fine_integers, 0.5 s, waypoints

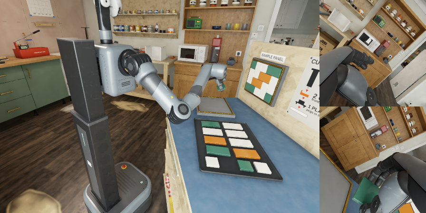R 593 -441 172, 49 -18 -85, 79 52 34, 46, tips 16 11 123, 26 73 125, 6 73 124, -13 42 57. L 493 277 316, 67 -73 -15, -74 -67 -7, 96, tips 17 13 122, 29 -106 123, 6 -107 125, -18 -107 121. Base. Camera -432 -787 509, 68 58 -45, 66 -75 2
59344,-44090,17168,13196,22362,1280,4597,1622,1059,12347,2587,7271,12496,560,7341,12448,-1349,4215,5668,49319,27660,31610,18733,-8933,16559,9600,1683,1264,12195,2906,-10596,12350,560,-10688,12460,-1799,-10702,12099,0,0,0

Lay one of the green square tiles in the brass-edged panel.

70862,-38417,15247,14791,27208,1130,3098,1758,2392,12237,2503,6435,12384,560,6848,12332,-1328,4138,5722,49368,27685,30821,18719,-8938,16553,9600,1683,1261,12197,2905,-10594,12350,560,-10686,12460,-1800,-10705,12098,-11,0,-1
